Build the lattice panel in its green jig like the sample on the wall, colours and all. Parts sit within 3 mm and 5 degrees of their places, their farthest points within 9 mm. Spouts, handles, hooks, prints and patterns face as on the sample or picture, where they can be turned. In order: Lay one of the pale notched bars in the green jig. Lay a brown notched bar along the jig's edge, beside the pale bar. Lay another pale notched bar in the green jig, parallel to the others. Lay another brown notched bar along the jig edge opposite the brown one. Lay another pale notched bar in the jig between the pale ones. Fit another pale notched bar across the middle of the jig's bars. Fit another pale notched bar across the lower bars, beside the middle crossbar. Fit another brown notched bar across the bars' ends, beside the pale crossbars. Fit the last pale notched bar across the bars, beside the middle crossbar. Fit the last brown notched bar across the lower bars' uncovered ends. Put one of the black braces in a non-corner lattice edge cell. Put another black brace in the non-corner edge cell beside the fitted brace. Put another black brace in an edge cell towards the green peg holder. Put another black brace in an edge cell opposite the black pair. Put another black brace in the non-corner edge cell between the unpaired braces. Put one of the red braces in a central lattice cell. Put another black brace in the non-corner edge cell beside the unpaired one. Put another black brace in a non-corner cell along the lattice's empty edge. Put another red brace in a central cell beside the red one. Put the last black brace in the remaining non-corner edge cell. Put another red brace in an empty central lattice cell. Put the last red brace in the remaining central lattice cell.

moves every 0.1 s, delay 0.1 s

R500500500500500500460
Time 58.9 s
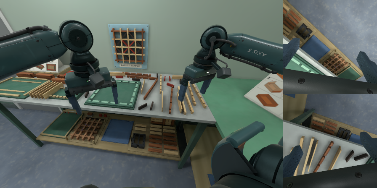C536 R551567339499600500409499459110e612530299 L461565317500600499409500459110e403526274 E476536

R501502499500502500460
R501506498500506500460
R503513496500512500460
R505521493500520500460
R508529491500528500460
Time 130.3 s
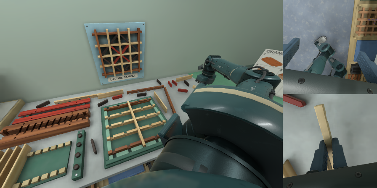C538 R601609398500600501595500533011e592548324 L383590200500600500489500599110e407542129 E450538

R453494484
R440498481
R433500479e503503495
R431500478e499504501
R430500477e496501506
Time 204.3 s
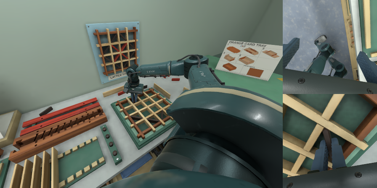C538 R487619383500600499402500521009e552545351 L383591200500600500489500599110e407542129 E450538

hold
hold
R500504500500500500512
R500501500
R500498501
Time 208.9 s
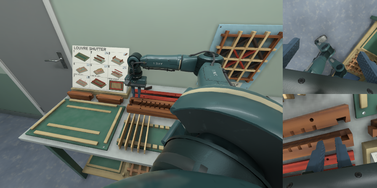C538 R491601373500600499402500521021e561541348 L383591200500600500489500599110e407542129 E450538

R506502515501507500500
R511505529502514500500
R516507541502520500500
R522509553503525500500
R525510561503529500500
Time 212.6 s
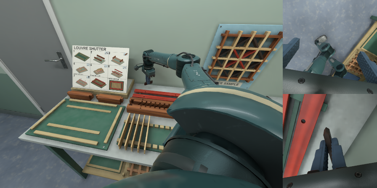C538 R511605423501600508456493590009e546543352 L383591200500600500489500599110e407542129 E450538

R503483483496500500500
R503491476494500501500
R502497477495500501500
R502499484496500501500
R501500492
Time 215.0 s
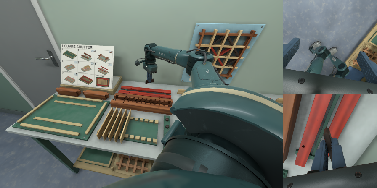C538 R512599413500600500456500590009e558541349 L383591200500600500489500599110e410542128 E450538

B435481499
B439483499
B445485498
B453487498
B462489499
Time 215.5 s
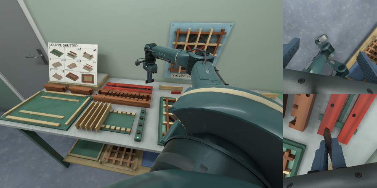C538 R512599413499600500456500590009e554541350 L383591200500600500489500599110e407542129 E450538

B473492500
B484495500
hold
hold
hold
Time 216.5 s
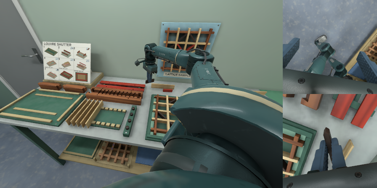C538 R512599413500600500456500590009e554541350 L383591200500600500489500599110e407542129 E450538

R505503484
R511505470500497499500
R516508457500496499500
R520510444500495499500
R522511436500494499500
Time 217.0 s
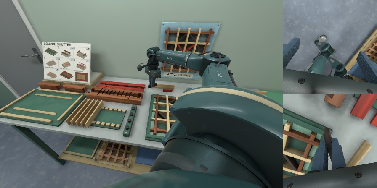C538 R517601399501600501452500588009e566542345 L383591200500600500489500599110e407542129 E450538

R523511434500493498500
R522510437500494498500
R518511449500495499500
R513512461499496499500e520500479
R508513477e511501489
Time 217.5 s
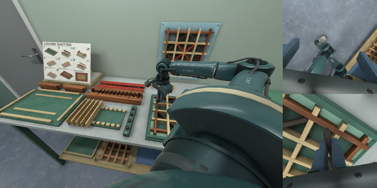C538 R528606370504600503443499582009e588541329 L383591200500600500489500599110e407542129 E450538

R503511490e504501496
R501507497e501500500
Re501500500
hold
hold
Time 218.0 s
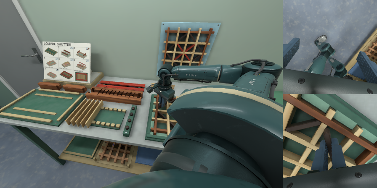C538 R529610365504600502442501582009e590542326 L383590200500600500489500599110e407542129 E450538

R500501501
R501503502
R501505502
R501508502
R500511501
R500514501
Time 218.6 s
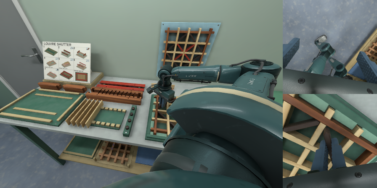C538 R530612366505600502442501582009e590541327 L383590200500600500489500599110e407542129 E450538

R500516500
R500517500
R500515500
R500511500
hold
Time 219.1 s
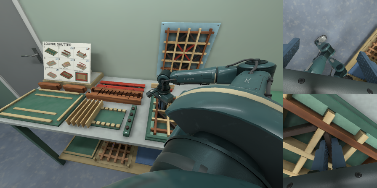C538 R529618366505600503442500582009e589541328 L383591200500600500489500599110e407542129 E450538

hold
hold
R500504500500500500512
R500501500
R500499501
hold
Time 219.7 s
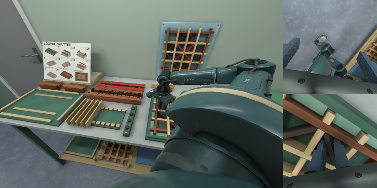C538 R529619366505600503442500582020e589541328 L383590200500600500489500599110e407542129 E450538

R500494500
R500490500
R501482502500501500500
R502477506500502500505
R506480515500506500500
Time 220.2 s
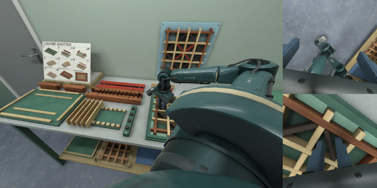C538 R529614366504600503443500582021e589541327 L383590200500600500489500599110e407542129 E450538

R511488527500510501500
R516495541500515501500e494504507
R520499552500520501500
R522500558500522502500
R524500561500523502500
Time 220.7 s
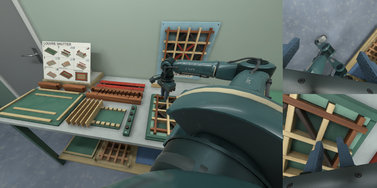C538 R536607382503600502461500592026e587541330 L383590200500600500489500599110e407542129 E450538

R524500560500523501500
R522500557500522501500e468500526
R518502548500518501500e469500523
R515505536500514500500e472501519
R509508522501508500500e480503512
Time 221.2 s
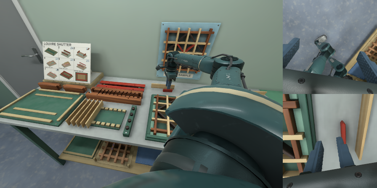C538 R548609412500600499501501600026e570543343 L383591200500600500489500599110e407542129 E450538

R504508512501504500500e489501508
R502506504
hold
R500501500
hold
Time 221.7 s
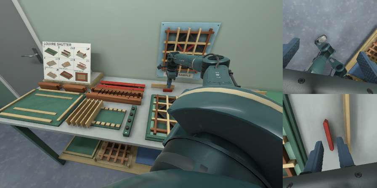C538 R550612417500600500507500600026e567543345 L383591200500600500489500599110e407542129 E450538

hold
hold
hold
R499500500
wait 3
R500503499
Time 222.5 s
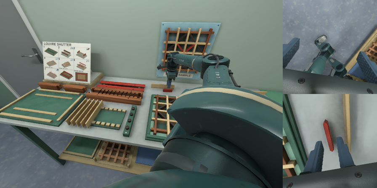C538 R549612417500600500507500600026e567544345 L383591200500600500489500599110e407542129 E450538

R500508499
R500515498500501499500
R499519499
R499519499
R500516500
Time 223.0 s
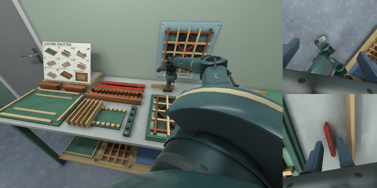C538 R549618416501600500508500600026e566545345 L383591200500600500489500599110e407542129 E450538

R500510500
R500505500500500501474
hold
R500500500500500500500
hold
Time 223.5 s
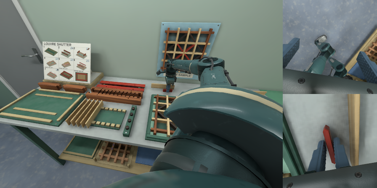C538 R549622416500600500508500600012e565546346 L383591200500600500489500599110e407542129 E450538

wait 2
R500499500
R500495500
R500488500
R501477500
R501468499
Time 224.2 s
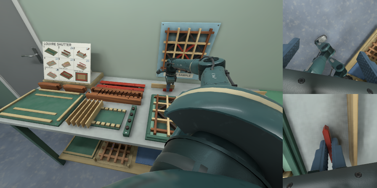C538 R549619416500600500508500600009e567545345 L383591200500600500489500599110e407542129 E450538

R500469492500504500500
R499476482500509500500
R498486466500516500500
R497495451500523500500
R496500438499529500500
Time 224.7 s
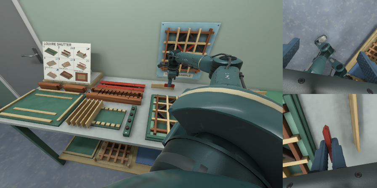C538 R549606406501600501524499597009e581542336 L383591200500600500489500599110e407542129 E450538

R496501430499532501500e540500459
R496501428499533501500e536502458
R496501431499533501500e530502460
R496503444499527500500e521501468 Le500500500
R497506458499520500500
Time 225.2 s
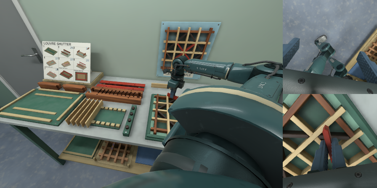C538 R547605376500600501568499573009e596542319 L383590200500600500489500599110e407542129 E450538

R498509475499512500500
R499511487499506501500
hold
R500503499
hold
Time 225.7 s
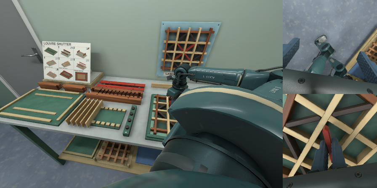C538 R546609363500600500582500558009e600541312 L383590200500600500489500599110e407542129 E450538

hold
R500502501
R501503502
R502506502500501499500
R502508502
R501512501
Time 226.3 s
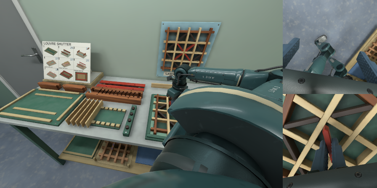C538 R546611364500600500582499558009e599541313 L383590200500600500489500599110e407542129 E450538

R500514501
R499516500
R499517500
R500514500
R500510500
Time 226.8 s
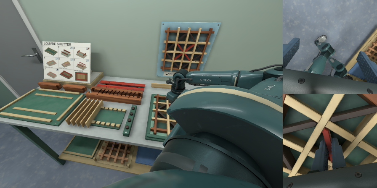C538 R547618365501600500582499557009e598541315 L383590200500600500489500599110e407542129 E450538

hold
hold
hold
R500503500500500500512
R500500500
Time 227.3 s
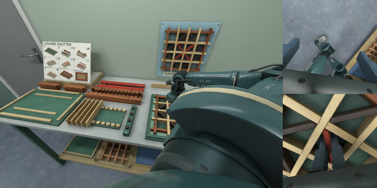C538 R547618365501600500582499557014e598541315 L383590200500600500489500599110e407542129 E450538

R499498501
R499496500
R500494500e502503499
R501490500e501503496
R502483501e503502495
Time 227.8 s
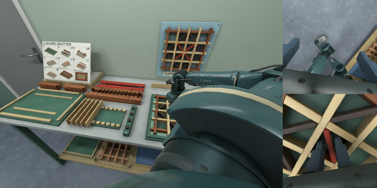C538 R547617364501600500582499557021e598541315 L383590200500600500489500599110e407542129 E450538

R504477503500498500505e503500495
R511479510500495500500e502500496
R520486518500491500500e501500498
R532494529500486500500e500501500
R541499536500481500500e498501504
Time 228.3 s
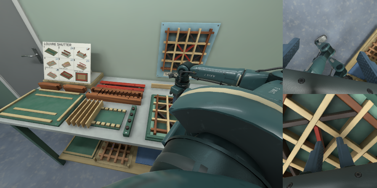C538 R553608370501600501576499565026e600542312 L383591200500600500489500599110e407542129 E450538

R547501541500478500500e495501509
R549501543500477500500e492501514
R549500544500477500500e489500518
R548500542500478500500e485501523
R543501537500480499500e483503524
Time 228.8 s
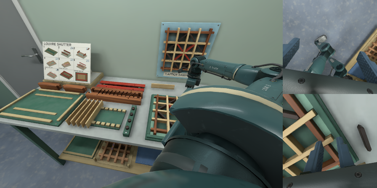C538 R580608393500600500543501590026e595543320 L383591200500600500489500599110e407542129 E450538

R535504530501484499500e484501522
R523509521501489499500e486499517
R513515512500494500500e488501512
R505515506500497500500
R502512502
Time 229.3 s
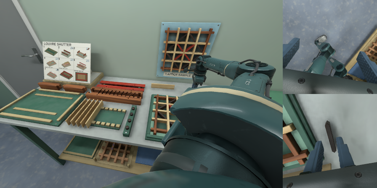C538 R590613402500600500527500596026e588543328 L383590200500600500489500599110e407542129 E450538

hold
R500502500
hold
hold
R500505499
R500510499
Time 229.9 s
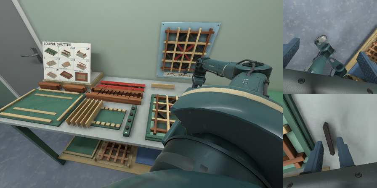C538 R591615402500600500527500596026e588544329 L383590200500600500489500599110e407542129 E450538

R501514499
R501515499500499500500
R500512499
R500507500500500500474
hold
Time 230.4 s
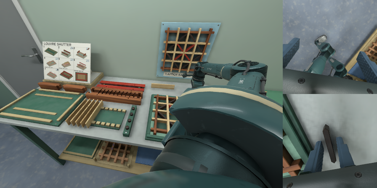C538 R591621402500600500526500597024e587544330 L383590200500600500489500599110e407542129 E450538

hold
hold
hold
hold
R500499500
R500495500
